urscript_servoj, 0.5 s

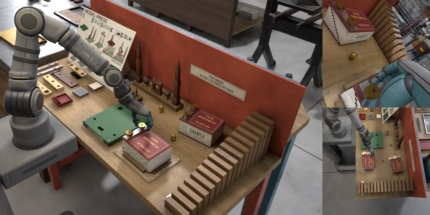R joints -41 22 -75 130 -6 15 46, 373 -238 978, -1 1 -100, 38 -93 -1, 31, tips 13 18 104, 18 61 105, 3 61 105. Torso joints 593. Base. Camera -235 -948 1765, 56 57 -60, 72 -69 3
servoj([-0.7215, 0.3878, -1.3146, 2.2704, -0.1042, 0.2656, 0.8018])
rq_move(157)
set_thumb([0.013, 0.018, 0.104])
set_index([0.018, 0.061, 0.105])
set_middle([0.003, 0.061, 0.105])
set_torso([0.593])
set_base([0.000, 0.000, 0.0000])

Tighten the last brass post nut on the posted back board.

servoj([-0.5561, 0.1961, -1.1866, 2.3165, -0.2147, 0.1412, 0.5497])
rq_move(158)
set_base([0.000, 0.000, 0.0001])
